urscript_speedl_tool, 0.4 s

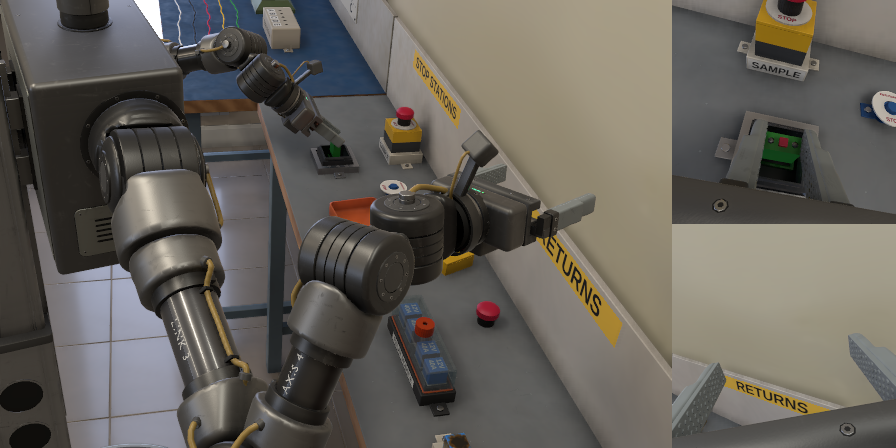R 258 466 781, 77 7 63, 63 -17 -75, 110. L 49 799 1509, 74 65 17, 22 0 -98, 30. Camera 1724, 4 56 83, 100 -6 0

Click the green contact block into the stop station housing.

speedl(in_tool([0.000, 0.000, 0.000, 0.00, 0.00, 0.00]), a=5) # right
rq_move(0) # right
speedl(in_tool([-0.039, 0.001, 0.033, 0.00, 0.00, 0.00]), a=5) # left
rq_move(255) # left
